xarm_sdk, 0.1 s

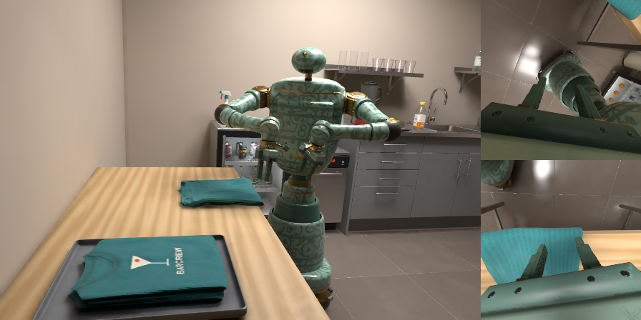R 535 -106 103, 14 -4 -99, 75 66 8, 52. L 398 54 107, -19 -26 -95, -71 -63 32, 52. Base. Camera 1944 171 523, -94 -25 -24, -27 96 5
right.set_servo_cartesian([535.4, -106.1, 103.1, 175.4, 7.2, 131.0])
right.set_gripper_position(403)
left.set_servo_cartesian([398.5, 54.3, 106.8, 161.5, -3.7, -46.9])
left.set_gripper_position(403)
base.move(0.0, 0.0, 0.0)

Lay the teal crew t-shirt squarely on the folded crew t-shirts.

right.set_servo_cartesian([546.0, -103.8, 102.4, 175.7, 8.7, 139.1])
left.set_servo_cartesian([389.0, 36.7, 105.9, 156.5, -4.2, -38.5])
base.move(-0.1, -0.1, 0.0)
